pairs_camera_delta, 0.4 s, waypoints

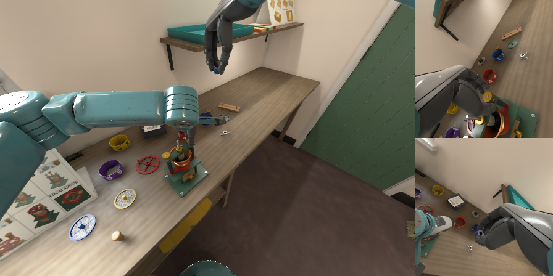R 27 -179 345, 0 71 71, -50 -61 61, 10, tips 15 35 124, 24 61 125, 6 59 125. L -61 2 489, 0 70 71, 25 69 -68, 36, tips 15 -21 124, 24 -72 125, 6 -72 125. Base. Head 0 45. Camera 523, 0 -71 -71

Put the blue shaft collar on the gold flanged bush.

R: position x=-1 y=+0 z=+0 grip=-10 thumb thumb_x=+0 thumb_y=+7 thumb_z=-2 index index_x=-1 index_y=-5 index_z=-1 middle middle_x=+0 middle_y=-2 middle_z=+0 | L: position x=+0 y=+1 z=+0 rotation rx=-0.2 ry=-0.1 rz=+0.0 grip=-9 thumb thumb_x=+0 thumb_y=-6 thumb_z=+0 index index_x=+0 index_y=+5 index_z=+0 middle middle_x=+0 middle_y=+5 middle_z=+0 | base forward=+0 left=+0 turn_left=+0.0
